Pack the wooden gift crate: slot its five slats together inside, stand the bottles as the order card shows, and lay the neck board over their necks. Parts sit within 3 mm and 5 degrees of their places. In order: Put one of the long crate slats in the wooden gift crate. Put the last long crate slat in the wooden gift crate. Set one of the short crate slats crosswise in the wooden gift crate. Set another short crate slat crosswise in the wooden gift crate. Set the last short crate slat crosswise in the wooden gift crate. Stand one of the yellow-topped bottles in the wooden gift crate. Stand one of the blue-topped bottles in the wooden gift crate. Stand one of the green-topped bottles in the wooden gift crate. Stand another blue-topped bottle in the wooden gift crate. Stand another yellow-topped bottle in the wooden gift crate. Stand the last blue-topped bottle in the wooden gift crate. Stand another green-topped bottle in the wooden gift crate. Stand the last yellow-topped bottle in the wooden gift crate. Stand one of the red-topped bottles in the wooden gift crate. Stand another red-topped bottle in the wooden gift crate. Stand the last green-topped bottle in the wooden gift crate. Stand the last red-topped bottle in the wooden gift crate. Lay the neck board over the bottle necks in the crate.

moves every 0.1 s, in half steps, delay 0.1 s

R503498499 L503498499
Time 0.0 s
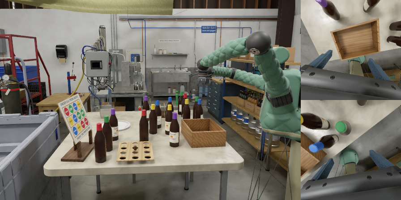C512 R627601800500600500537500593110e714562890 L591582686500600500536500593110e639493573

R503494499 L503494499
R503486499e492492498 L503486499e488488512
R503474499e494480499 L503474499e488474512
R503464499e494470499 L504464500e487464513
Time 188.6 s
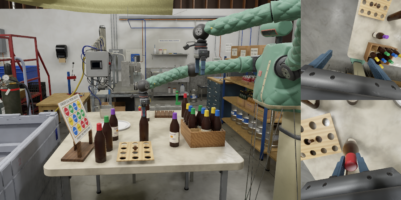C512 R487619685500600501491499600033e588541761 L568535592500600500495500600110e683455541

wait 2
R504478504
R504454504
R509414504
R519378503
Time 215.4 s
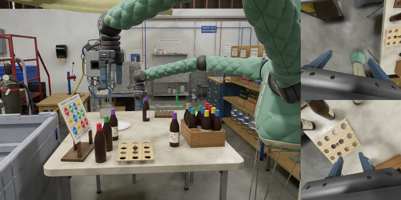C512 R480599650500600500528500596048e598525702 L460534478500600500531500595110e552455391

B516553486
B515551486
B515550486
B514549487
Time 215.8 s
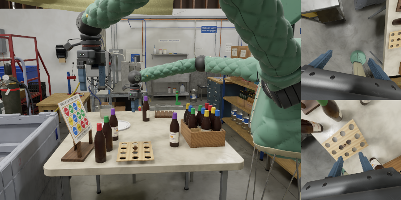C512 R472599639500600500532500595048e592525685 L445534467500600500535500594110e533455377

B513547488
B513545488
B513542488
B512540489
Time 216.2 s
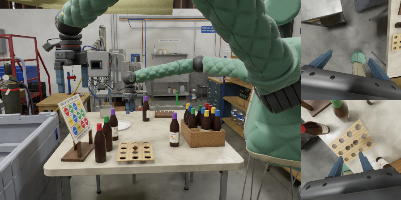C512 R466599630500600500535500594048e586525671 L433534459500600500538500593110e516455365

B511538490
B510535490
B509534491
B508531492
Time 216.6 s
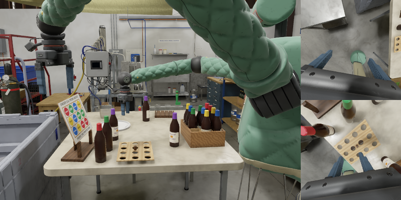C512 R460599623500600500538500592048e582525660 L422535453500600500541500591110e503455356

B508528492
B508526493
B507523494
B506520495
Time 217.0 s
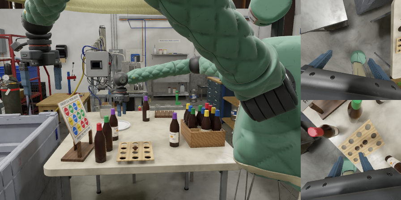C512 R455599617500600500540500592048e578525652 L414535448500600500543500590110e492455349

B505518495
B504514496
B503511497
B502509498
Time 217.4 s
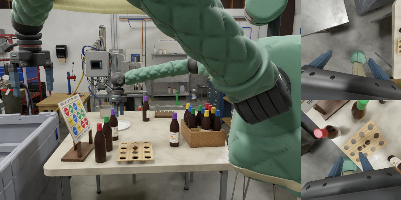C512 R452599614500600500541500591048e576525647 L409534446500600500544500590110e486455346

B501506498
hold
hold
hold
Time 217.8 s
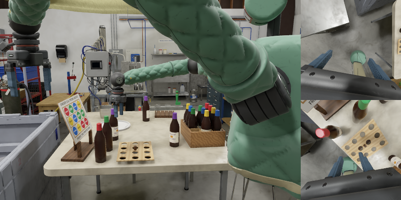C512 R452599613499600500541500591048e575525646 L408534445500600500544500590110e485455345

hold
hold
hold
R493496514500500500507
